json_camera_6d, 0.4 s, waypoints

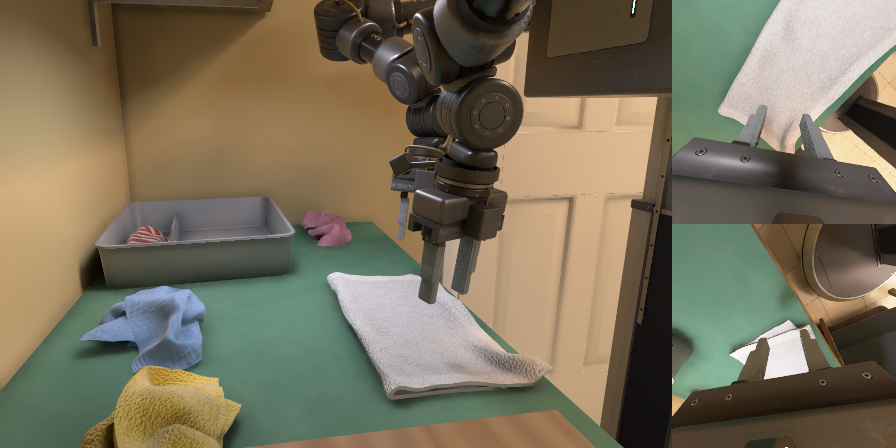R 144 20 863, -12 99 8, 98 13 -17, 44. L 131 76 587, -10 94 32, 81 -11 57, 47. Base. Camera 301, 0 -97 -24
{"right": {"position": [0.144, 0.020, 0.863], "rotation": [0.182, -0.059, 0.982, 0.976, 0.133, -0.173], "gripper": 0.044}, "left": {"position": [0.131, 0.076, 0.587], "rotation": [-0.575, -0.319, 0.754, 0.813, -0.115, 0.571], "gripper": 0.047}, "base": [0.000, 0.000, 0.000]}

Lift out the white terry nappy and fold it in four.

{"right": {"position": [0.147, 0.020, 0.859], "rotation": [0.383, -0.074, 0.921, 0.919, 0.132, -0.372], "gripper": 0.051}, "left": {"position": [0.089, 0.056, 0.653], "rotation": [-0.751, -0.225, 0.620, 0.658, -0.175, 0.733], "gripper": 0.051}, "base": [0.000, 0.000, 0.000]}
